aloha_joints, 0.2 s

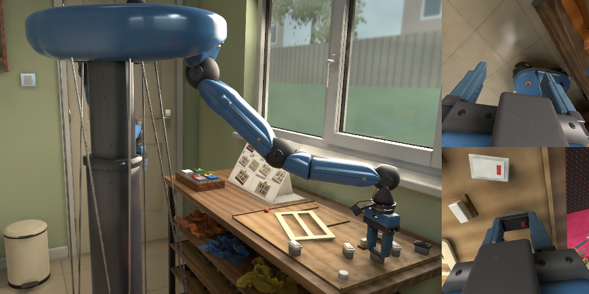R joints 90 42 47 0 -88 -42, 86 -801 48, 0 -1 -100, -74 -67 0, 44. L joints 16 20 87 0 -108 -16, 535 350 76, 0 0 -100, 0 -100 0, 94. Torso joints 681. Base. Camera -1048 -701 548, 92 34 -18, 35 -94 2
[0.287, 0.355, 1.526, 0.000, -1.881, -0.287, 1.00, 1.563, 0.725, 0.815, 0.005, -1.535, -0.727, 0.47, 0.681, 0.000, 0.000, 0.000]

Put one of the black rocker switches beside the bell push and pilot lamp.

[0.287, 0.355, 1.526, 0.000, -1.881, -0.287, 1.00, 1.562, 0.720, 0.846, 0.005, -1.560, -0.727, 0.36, 0.681, 0.000, 0.000, 0.000]
